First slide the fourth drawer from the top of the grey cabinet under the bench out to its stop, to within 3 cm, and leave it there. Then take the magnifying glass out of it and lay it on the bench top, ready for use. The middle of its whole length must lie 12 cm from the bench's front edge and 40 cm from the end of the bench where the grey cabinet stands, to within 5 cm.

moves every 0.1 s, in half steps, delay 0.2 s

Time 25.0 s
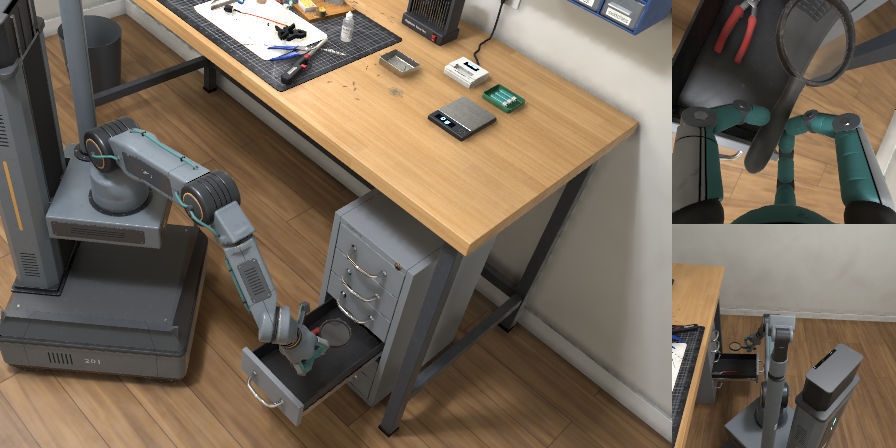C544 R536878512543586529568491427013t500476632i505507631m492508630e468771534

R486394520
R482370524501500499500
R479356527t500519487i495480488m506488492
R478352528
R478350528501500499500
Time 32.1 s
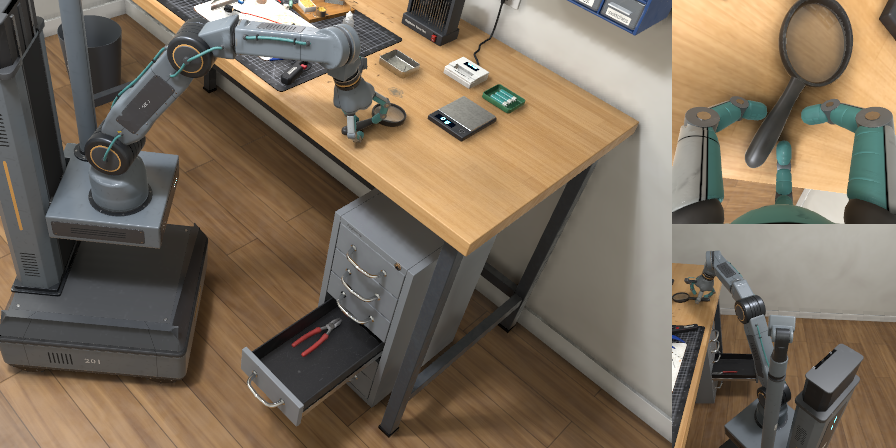C544 R551751586538591518566487426045t500470638i524515632m472516632e452714591

R494460503t500490501
R477438503t500484502i512506513m490506513
R453424504t500493506
R429420506t500500506m492505509
R411420508t500508504
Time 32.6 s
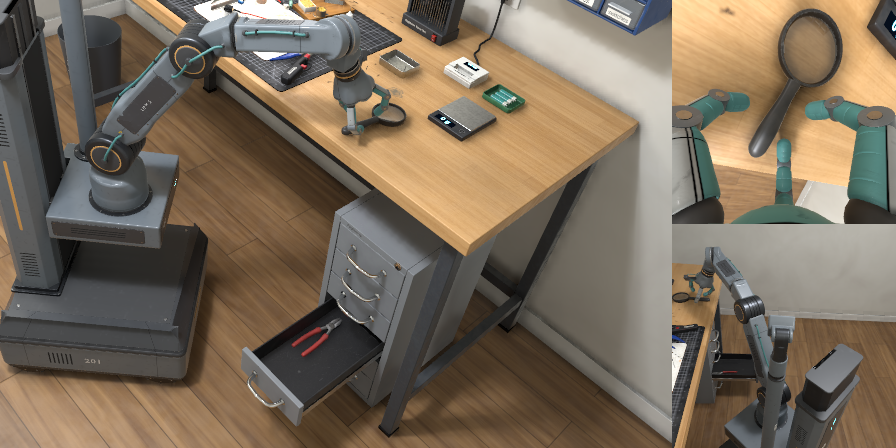C544 R549745587538591518567487427068t500449641i532519640m468519640e453715591

R402426508t500510501
R398430509t500507499
R405438508t500502499
R421448506
R442464505
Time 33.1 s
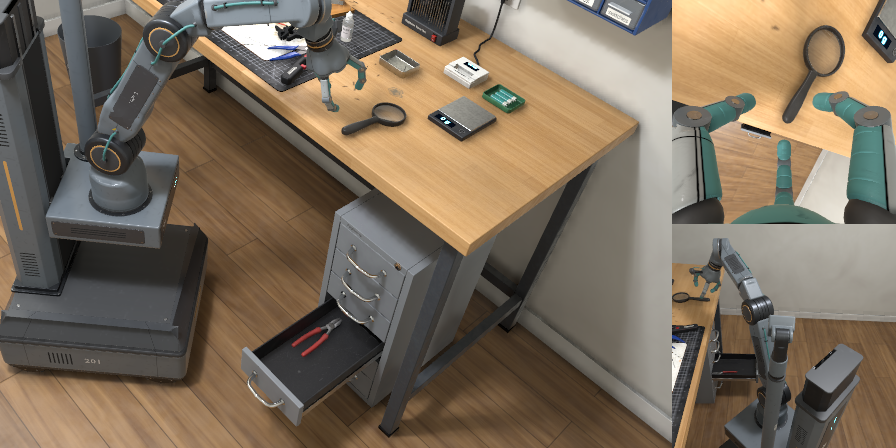C544 R531729589539590518566486426070t500458645i538521645m463522645e440707593

hold
R484490501
hold
hold
hold
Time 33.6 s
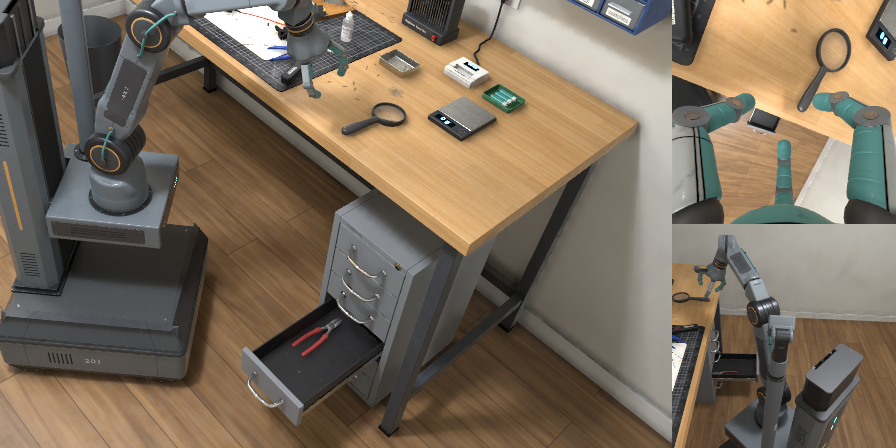C544 R522724590538591518566486426070t500457645i538521645m463522645e431704594

hold
hold
hold
hold
hold
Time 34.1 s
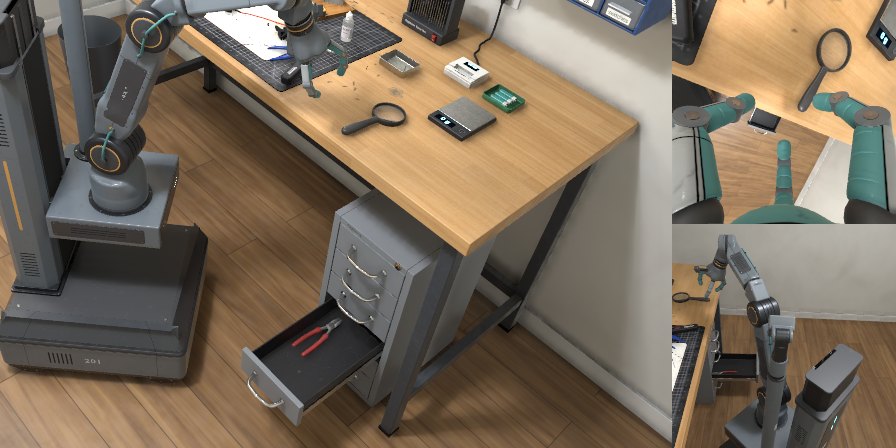C544 R522724590538591518566487427070t500457645i538521645m463522645e431704594

hold
hold
hold
hold
hold
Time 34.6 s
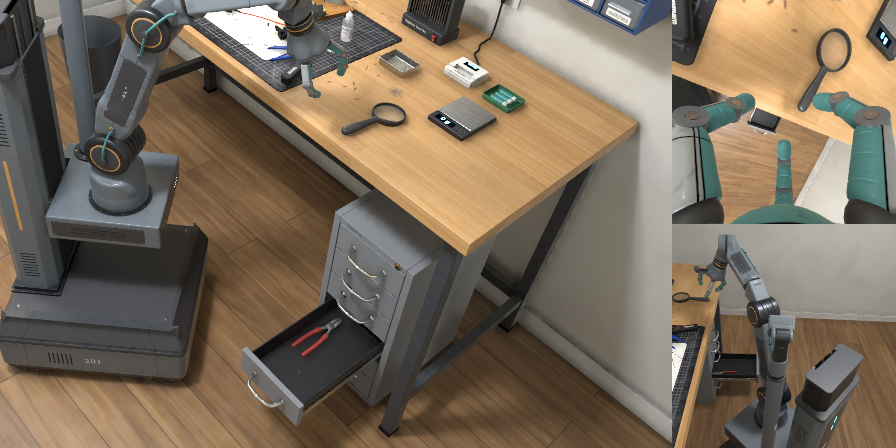C544 R522724590538591518566487427070t500457645i538521645m463522645e431704594

done
